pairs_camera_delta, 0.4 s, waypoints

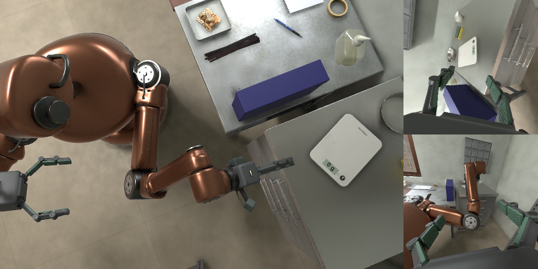R -371 142 851, 97 -7 22, 17 86 -48, 138. L 225 96 918, 80 -13 58, -53 31 79, 90. Camera 1901, 0 -14 -99

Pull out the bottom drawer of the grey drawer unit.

R: position x=+0 y=+0 z=+0 rotation rx=+0.0 ry=+0.1 rz=-0.1 | L: position x=+37 y=+128 z=+44 rotation rx=+18.1 ry=+13.8 rz=-8.1 grip=-50
